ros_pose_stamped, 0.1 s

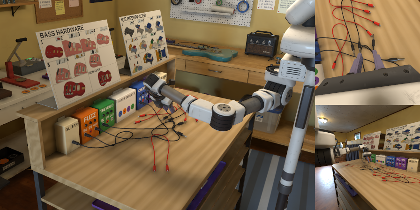R 711 130 951, -12 -61 -79, -98 20 -1, 30. Base. Camera 67 1454 1600, 44 -81 -39, -87 -49 3
pose: {position: {x: 0.7106, y: 0.1300, z: 0.9513}, orientation: {x: 0.595, y: -0.734, z: 0.211, w: 0.249}}
gripper: {position: 0.0305}
base: {forward: 0.0000, left: 0.0000, turn_left: 0.000}

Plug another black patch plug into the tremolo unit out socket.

pose: {position: {x: 0.6896, y: 0.1066, z: 0.9253}, orientation: {x: 0.519, y: -0.790, z: 0.185, w: 0.269}}
base: {forward: 0.0001, left: 0.0000, turn_left: 0.000}
